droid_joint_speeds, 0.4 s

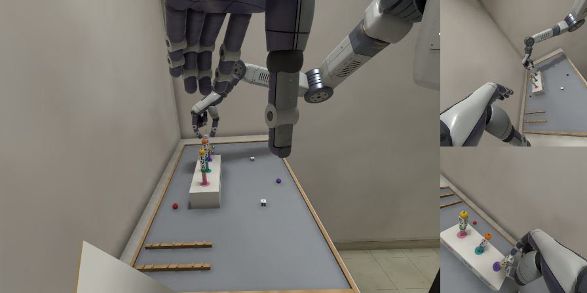R joints 18 45 -12 101 48 -70 9, 561 -340 163, -2 7 -100, 99 16 -1, 13, tips 15 27 124, 15 67 125, 6 44 67, -10 42 60, -22 40 54. L joints 42 49 -24 120 88 -75 -15, 479 151 363, 11 -23 -97, -40 88 -26, 96, tips 15 12 123, 21 -106 124, 4 -106 125, -13 -107 122, -28 -104 102. Torso joints 851. Base. Camera 493 349 408, 3 -92 -39, -100 -1 -7

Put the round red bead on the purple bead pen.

[0.12, 0.04, 0.04, 0.16, -0.04, -0.24, 0.25, 0.86, 0.000, 0.000, 0.000, 0.000, 0.000, 0.000, 0.000, 0.000, 0.003, 0.000, 0.001, 0.002, -0.002, 0.000, 0.002, 0.00, 0.00, 0.00, 0.00, 0.00, 0.00, 0.00, 0.00, 0.000, 0.000, 0.000, 0.000, 0.000, 0.000, 0.000, 0.000, 0.000, 0.000, 0.000, 0.000, 0.000, 0.000, 0.000, 0.000, 0.000, 0.000, 0.000]
